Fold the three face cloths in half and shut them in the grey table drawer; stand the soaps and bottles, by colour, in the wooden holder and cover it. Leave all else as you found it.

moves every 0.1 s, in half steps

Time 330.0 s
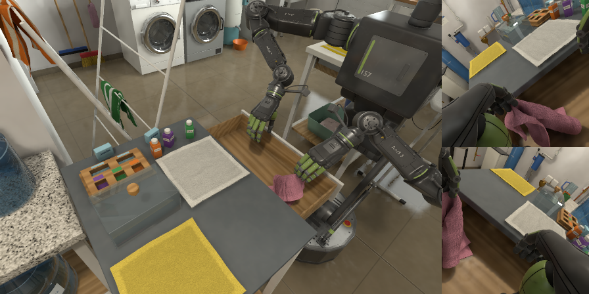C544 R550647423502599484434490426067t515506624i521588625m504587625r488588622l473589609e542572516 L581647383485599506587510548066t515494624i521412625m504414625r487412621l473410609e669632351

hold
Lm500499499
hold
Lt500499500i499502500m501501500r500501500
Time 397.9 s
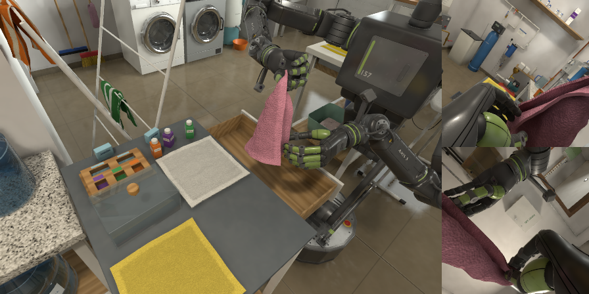C544 R543567375464483408593500464000t518540625i521551626m508551627r488547621l473549609e539559502 L551602364406524526528503596024t515472624i521434625m504434625r487433622l472431609e664633353

L497498510493466505500
L497500510492466503500
L498500508492466503500e462508539
L497500505494466504500e462496523
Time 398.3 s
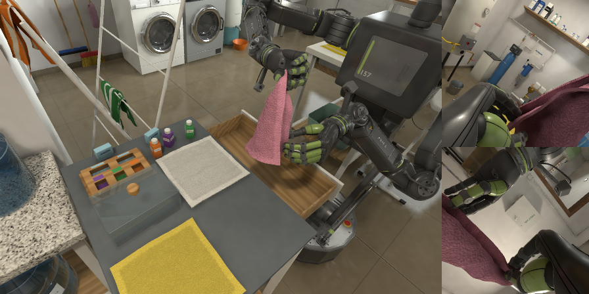C544 R542567375464483408593500463000t518540625i521551626m508551627r488547621l473549609e539559502 L550602365402522500502509600024t515472624i521434625m504434625r487433622l472431609e656637364

L497498505493466505500
L497500505491468504500
L496502507492468503500e460500540
L496500507494466504500e457492537
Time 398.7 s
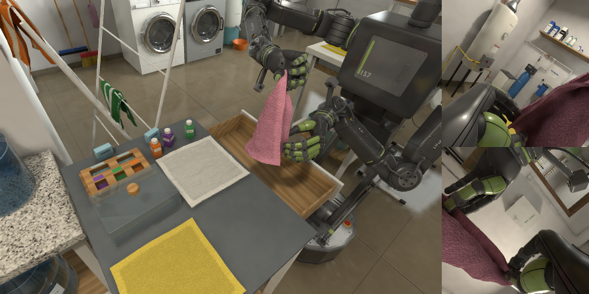C544 R542567375464483408593500463000t518540625i521551626m508551627r488547621l473549609e539559502 L548603365405519475478515596024t515472624i521434625m504434625r487433622l472431609e648637372

L496498504494468504500e458486526
L499496502496480503500
R504498497
L504498497500500500500
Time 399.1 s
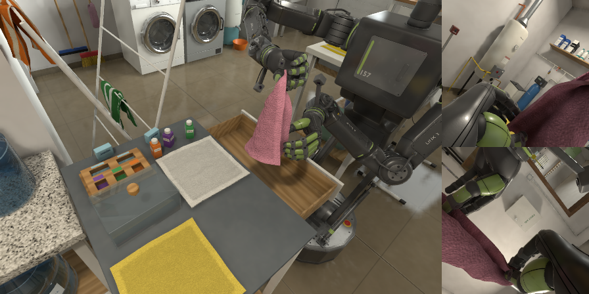C544 R542567375464483408593500464000t518540625i521551626m508551627r488547621l473549609e539559502 L548602366409517463466516592024t515472624i521434625m504434625r487433622l472431609e642635376

hold
hold
hold
hold
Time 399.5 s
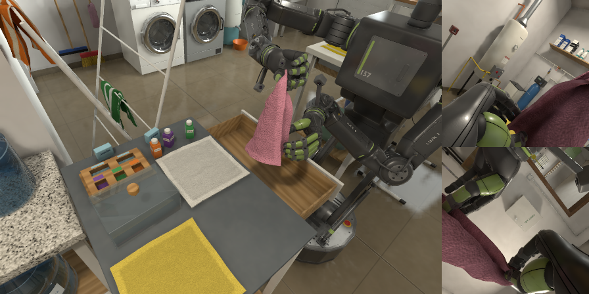C544 R542567375464483408593500464000t518540625i521551626m508551627r488547621l473549609e539559502 L548603365409517463466517593024t515472624i521434625m504434625r487433622l472431609e642635375

hold
hold
hold
hold
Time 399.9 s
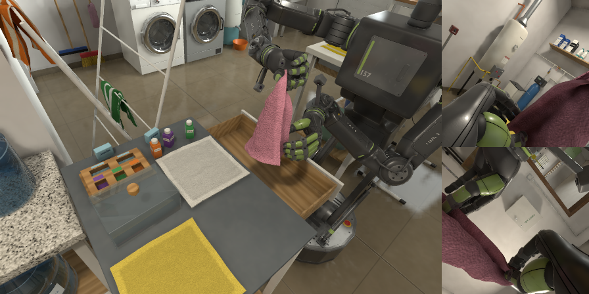C544 R542567375464483408593500463000t518540625i521551626m508551627r488547621l473549609e539559502 L548603365409517463466517593024t515472624i521434625m504434625r487433622l472431609e642635375

hold
hold
hold
hold
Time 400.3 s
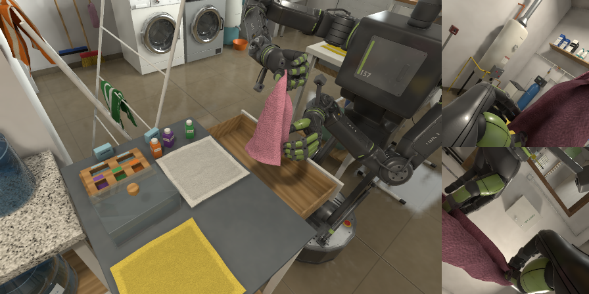C544 R542567375464483408593500464000t518540625i521551626m508551627r488547621l473549609e539559502 L548603365409517463466517593024t515472624i521434625m504434625r487433622l472431609e642635375

hold
hold
hold
hold
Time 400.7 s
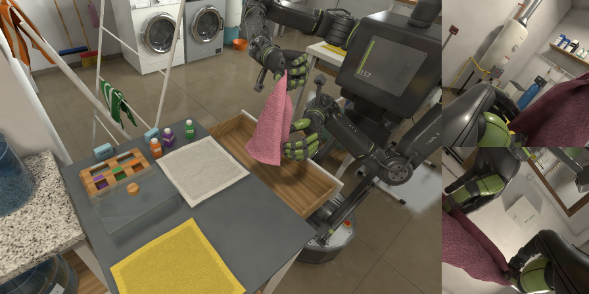C544 R542567375464483408593500464000t518540625i521551626m508551627r488547621l473549609e539559502 L548603365409517463466517593024t515472624i521434625m504434625r487433622l472431609e642635375

hold
hold
L505496494
L508496488
L507496486
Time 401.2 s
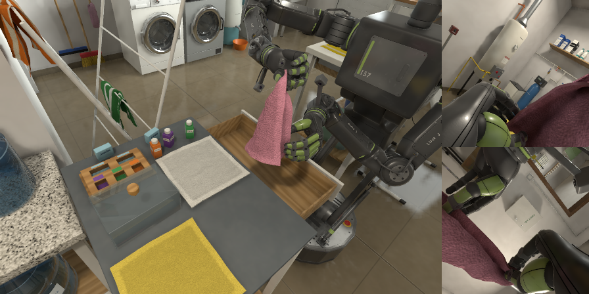C544 R542567375464483408593500464000t518540625i521551626m508551627r488547621l473549609e539559502 L548602364409517463466517593024t515472624i521434625m504434625r487433622l472431609e643635375

L505496485
L500496487
L496498491
L494500495
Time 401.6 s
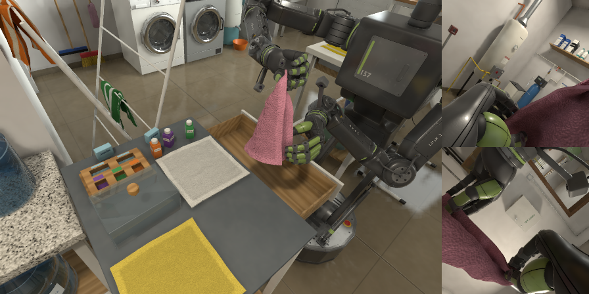C544 R542567375464483408593500464000t518540625i521551626m508551627r488547621l473549609e539559502 L548602362409517463466517593024t515472624i521434625m504434625r487433622l472431609e643634373

L494500495
L497498496
hold
hold
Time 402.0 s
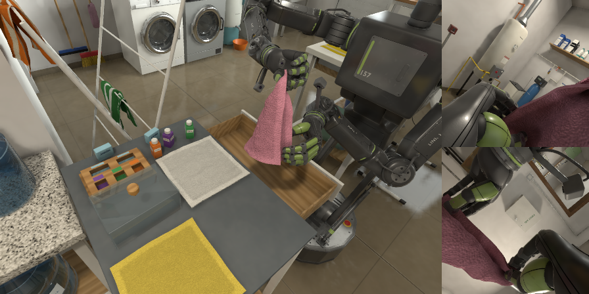C544 R542567375464483408593500464000t518540625i521551626m508551627r488547621l473549609e539559502 L546602361409517463466517593024t515472624i521434625m504434625r487433622l472431609e643634373

hold
hold
hold
hold
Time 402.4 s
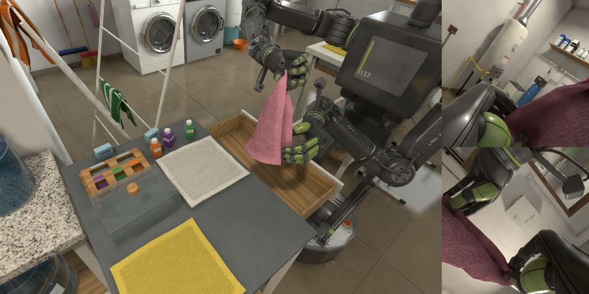C544 R542567375464483408593500464000t518540625i521551626m508551627r488547621l473549609e539559502 L546602361409517463466517593024t515472624i521434625m504434625r487433622l472431609e643634373

hold
hold
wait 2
Lt500494500i500504500m500505500r500506500l500505500
L504498497
